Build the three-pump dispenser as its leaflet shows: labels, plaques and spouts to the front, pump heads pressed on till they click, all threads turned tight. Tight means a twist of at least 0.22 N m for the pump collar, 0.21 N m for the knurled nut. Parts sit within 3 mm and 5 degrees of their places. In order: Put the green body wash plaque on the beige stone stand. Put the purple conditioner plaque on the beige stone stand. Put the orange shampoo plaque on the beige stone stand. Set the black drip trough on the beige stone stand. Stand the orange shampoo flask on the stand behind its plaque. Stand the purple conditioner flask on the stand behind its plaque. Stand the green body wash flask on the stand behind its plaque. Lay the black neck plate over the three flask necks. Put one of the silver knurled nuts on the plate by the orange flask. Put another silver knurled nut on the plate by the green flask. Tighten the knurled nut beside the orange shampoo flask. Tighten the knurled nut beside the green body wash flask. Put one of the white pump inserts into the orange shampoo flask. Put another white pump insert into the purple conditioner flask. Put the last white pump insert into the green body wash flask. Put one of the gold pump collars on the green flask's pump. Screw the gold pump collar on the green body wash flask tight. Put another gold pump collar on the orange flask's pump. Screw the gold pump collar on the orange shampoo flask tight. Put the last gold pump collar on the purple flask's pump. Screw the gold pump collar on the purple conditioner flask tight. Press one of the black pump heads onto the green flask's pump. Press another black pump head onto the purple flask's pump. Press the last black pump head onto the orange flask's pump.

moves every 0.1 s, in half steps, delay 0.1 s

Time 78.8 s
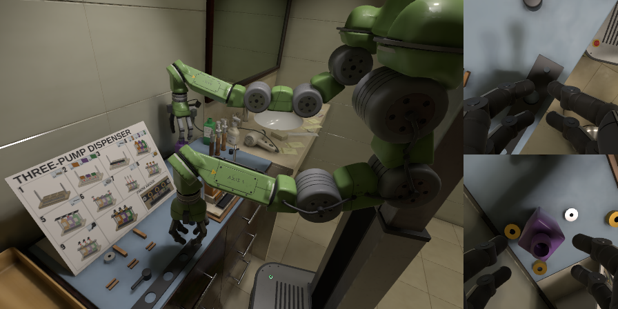C531 R455614476500600500546500411065t518459647i518540646m482541646r482459646e530563461 L481639364500600501600500497012t518514646i518486647m482486646r482514647e557585354

R503496500500598500500
R503496500501598501500
R504498499500600500500
R504498499500600500500
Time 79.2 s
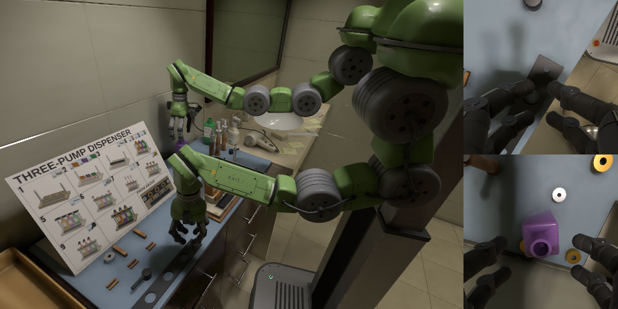C531 R455614476500600501474501404065t518459647i518540646m482541646r482459646e530566461 L481639364500600501600500497012t518514646i518486647m482486646r482514647e557585354

R503496500500600500500
R503498500500598500500
R503498500500598500500
R504500499499598501500
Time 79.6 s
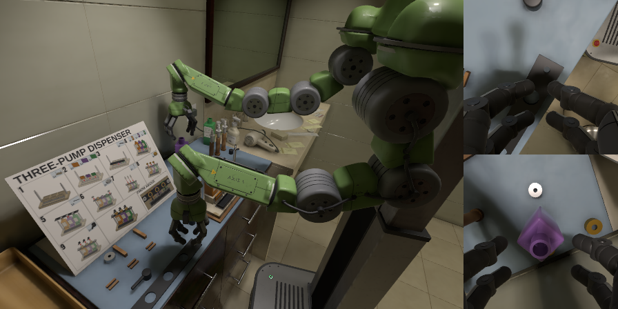C531 R455614476500600501415501447065t518459647i518540646m482541646r482459646e529569461 L481639364500600501600500497012t518514646i518486647m482486646r482514647e557585354

R503504500501594501500
R503506500501580501500
R503504500500548500500
hold
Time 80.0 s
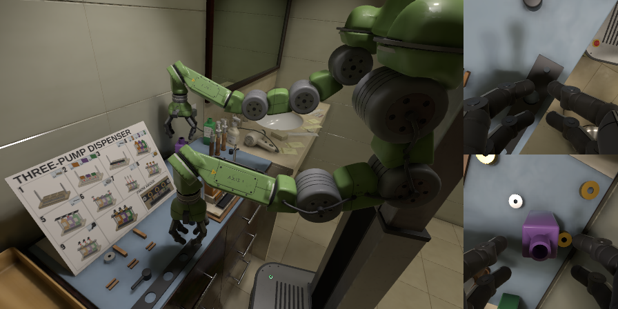C531 R455615476500600501400500508065t518459647i518540646m482541646r482459646e529571461 L481639364500600501600500497012t518514646i518486647m482486646r482514647e557585354

R504498499500502500500
hold
R503504500
R503534500499502501500
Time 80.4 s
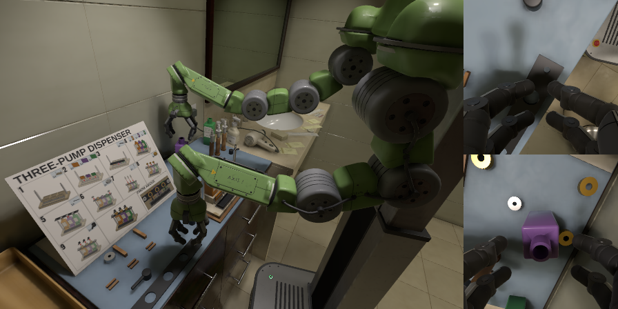C531 R455615476500600501401500511065t518459647i518540646m482541646r482459646e529571461 L481639364500600501600500497012t518514646i518486647m482486646r482514647e557585354

R504560499
R504562499499502501500
R503544500
R503522500
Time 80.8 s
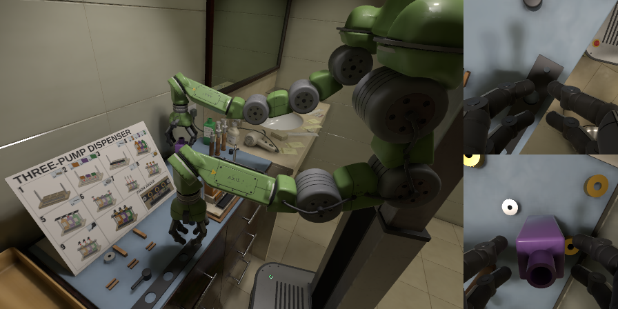C531 R455627475500600500401500512065t518459647i518540646m482541646r482459646e531575461 L481639364500600501600500497012t518514646i518486647m482486646r482514647e557585354

hold
R503498500
hold
Rt500503500i500497500m500497500r500503500
Rt500505500i500495500m500495500r500505500
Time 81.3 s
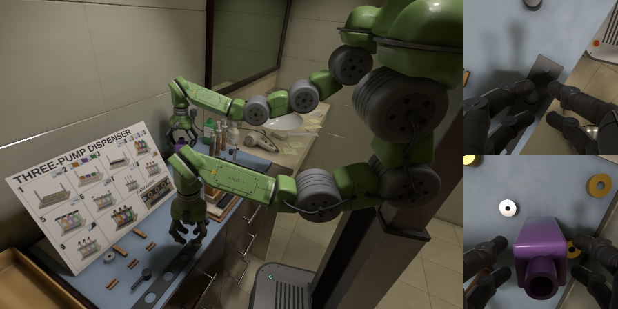C531 R455629476499600500401499512065t518459647i518540646m482541646r482459646e531576461 L481639364500600501600500497012t518514646i518486647m482486646r482514647e557585354

Rt500505500r500505500
Rt500505500i500495500m500495500r500505500
Rt500505500i500495500m500495500r500505500
Rt500505500i500495500m500495500r500505500
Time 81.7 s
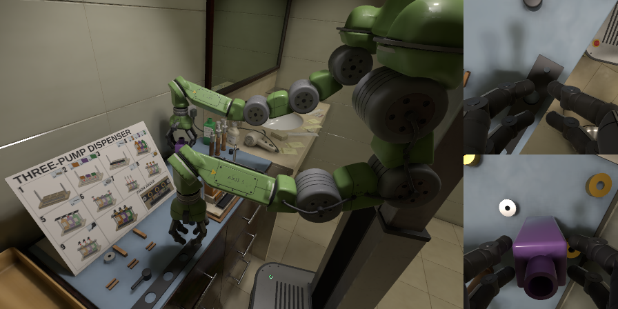C531 R455629476499600500401499512056t518464647i518536646m482537646r482463647e531576461 L481639364500600501600500497012t518514646i518486647m482486646r482514647e557585354

Rt500505500i500495500m500495500r500505500
Rt500502500i500495500m500495500r500505500
Rt500501500i500499500m500499500r500501500
Rt500509498i500487497m500488497r500513497
Rt500519494i500475492m500475492r500525492
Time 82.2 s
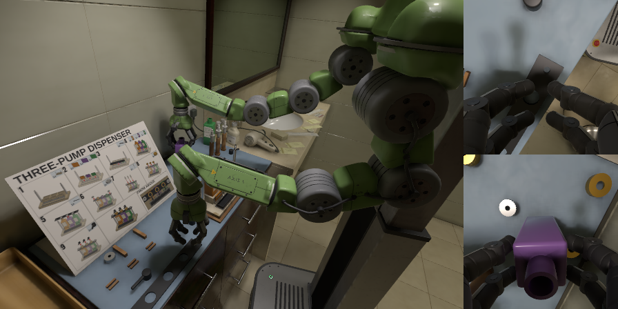C531 R455629476499600500401499512045t518469647i518531646m482531646r482470646e531576461 L481639364500600501600500497012t518514646i518486647m482486646r482514647e557585354

Rt500525491i500466487m500466487r500534487
R504494499500498500500t500524492m500467488r500532488
R504476499501490501500
R506456497501478501500t500523493
R517450489503460500500
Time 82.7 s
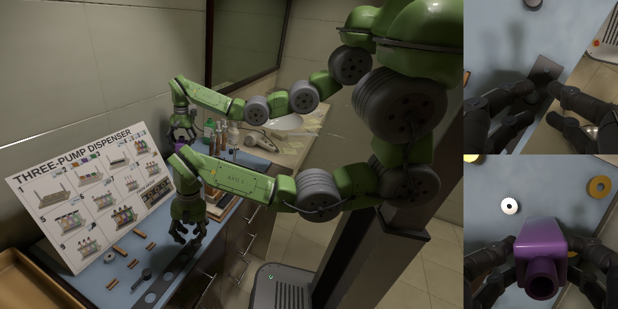C531 R455626476499600500400499507044t518471646i518530646m482530646r482471646e531576461 L481639364500600501600500497012t518514646i518486647m482486646r482514647e557585354

R531452483503446500500
R539460478503440500500
R544468477504438499500
R545478475503438497500
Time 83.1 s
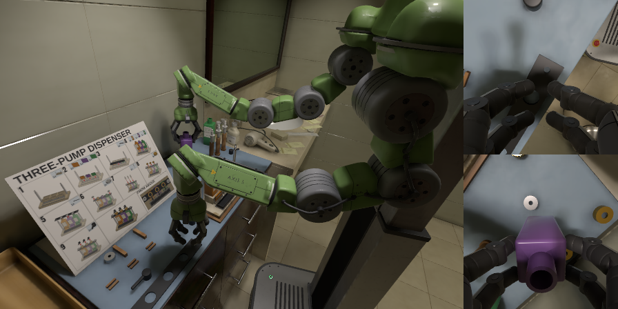C531 R462617472498600502405499467044t518471646i518530646m482530646r482471646e535578459 L481639364500600501600500497012t518514646i518486647m482486646r482514647e557585354

R547482474503438497500
R548484473503438497500
R548484473504438496500
R547486471504438496500
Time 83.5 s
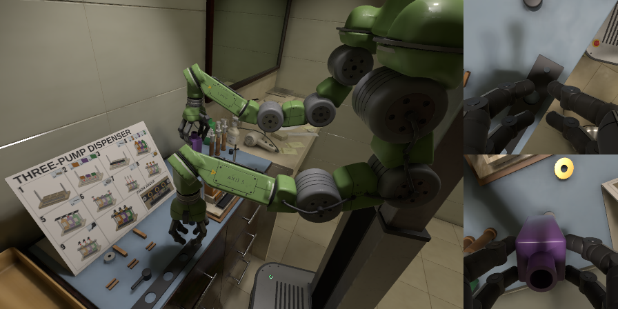C531 R471614467498600504430501428044t518471646i518530646m482530646r482471646e543579455 L481639364500600501600500497012t518514646i518486647m482486646r482514647e557585354

R547486468503440497500
R545486467504440496500
R543486464504438496500
R541488462504438496500
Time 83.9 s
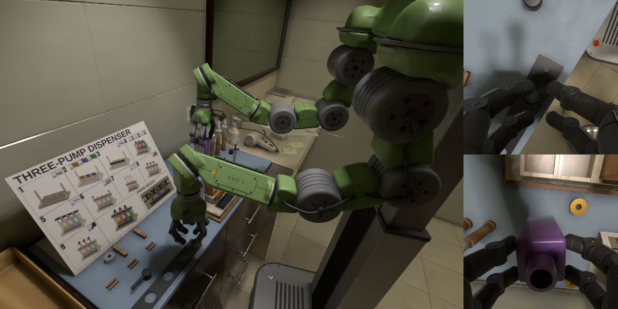C531 R481611460497600506469505405044t518471646i518530646m482530646r482471646e553578451 L481639364500600501600500497012t518514646i518486647m482486646r482514647e557585354

R540488461504440496500
R537488461503440494500
R535488458503440494500
R533488456504440496500
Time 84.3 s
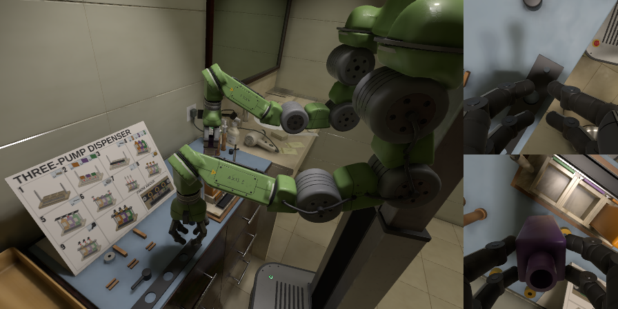C531 R489609451497600508515508401044t518471646i518530646m482530646r482471646e562575448 L481639364500600501600500497012t518514646i518486647m482486646r482514647e557585354

R533490456506438495500
R532490455505440493500
R530494456505440493500
R530500456503440494500e524500491
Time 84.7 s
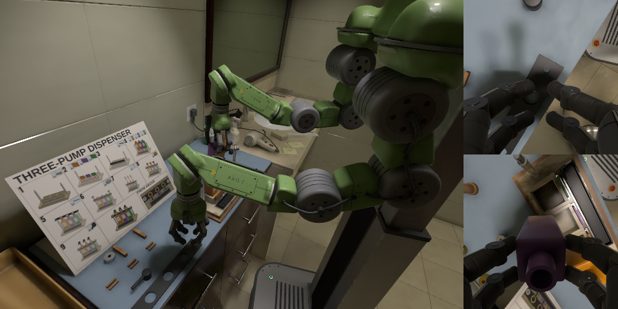C531 R495608442497599510557511419044t518471646i518530646m482530646r482471646e569572445 L481639364500600501600500497012t518514646i518486647m482486646r482514647e557585354

R530508459503442494500
R521520470503450494500
R512528484503462494500
R506520495501480499500
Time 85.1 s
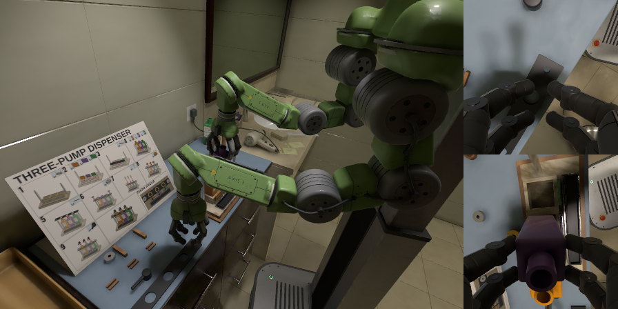C531 R500611434496599512585509448044t518471646i518530646m482530646r482471646e574573443 L481639364500600501600500497012t518514646i518486647m482486646r482514647e557585354

R503504500500494500500
hold
hold
R503500497
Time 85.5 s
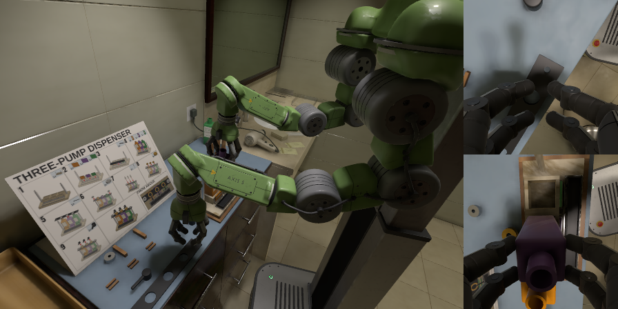C531 R501613434496599512588509454044t518471646i518530646m482530646r482471646e575575443 L481639364500600501600500497012t518514646i518486647m482486646r482514647e557585354

R500504494
R502504493
R505502493
R503502500496500498500
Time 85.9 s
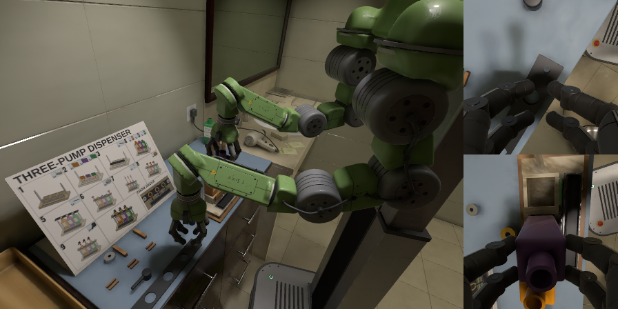C531 R501614433496599512588509453044t518471646i518530646m482530646r482471646e575575442 L481639364500600501600500497012t518514646i518486647m482486646r482514647e557585354

R499504511490500498500
R496508520485500495500
R498510521482500495500
R498504513
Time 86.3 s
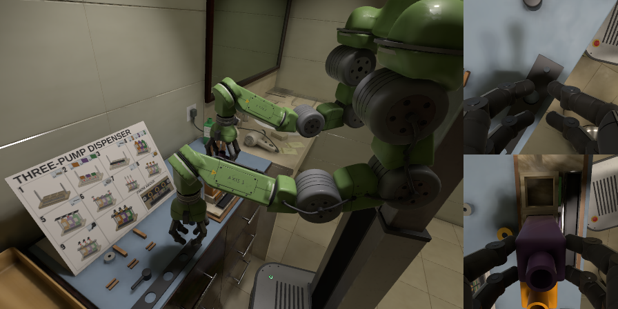C531 R500616435499600504588503453044t518471646i518530646m482530646r482471646e574576444 L481639364500600501600500497012t518514646i518486647m482486646r482514647e557585354

hold
R503496500
Re492510500
hold
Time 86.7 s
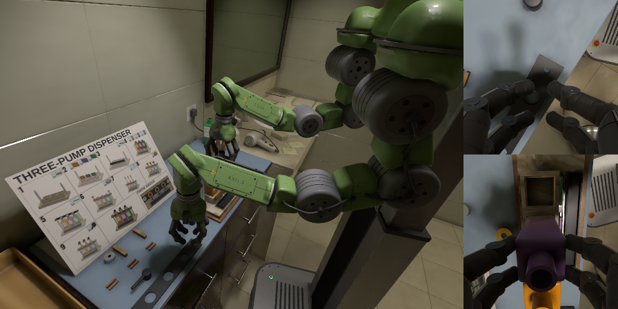C531 R500617436500600501588501453044t518471646i518530646m482530646r482471646e573577445 L481639364500600501600500497012t518514646i518486647m482486646r482514647e557585354

hold
R503514500
R503528500
R501524501
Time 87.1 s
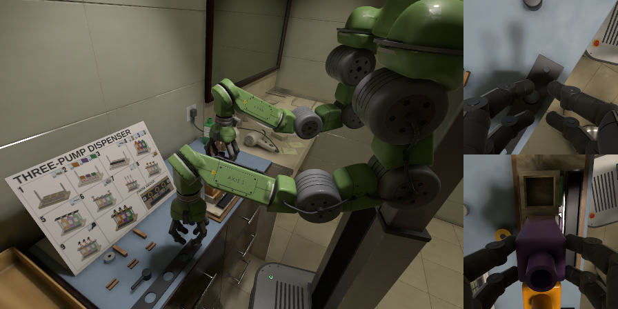C531 R500619436500600501588501453044t518471646i518530646m482530646r482471646e573578445 L481639364500600501600500497012t518514646i518486647m482486646r482514647e557585354

R501512501
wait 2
R503500500t500517495i500474492m500475493r500524493
Rt500506498i500491498m500491498r500509498
Rt500499500i500501500m500501500r500499500
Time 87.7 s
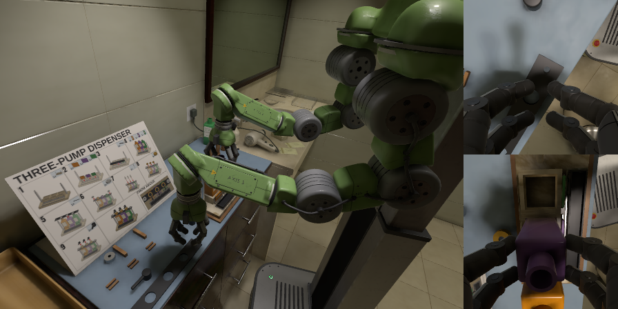C531 R499622436499600501588501453044t518470646i518530646m482530646r482470646e573581445 L481639364500600501600500497012t518514646i518486647m482486646r482514647e557585354

Rt500499500i500501500m500501500r500499500
Rt500499500i500502500m500502500r500499500
Rt500499500i500502500m500502500r500499500
Rt500495500i500506500m500506500r500495500
Rt500490500i500508500m500508500r500490500
Rt500492500r500492500
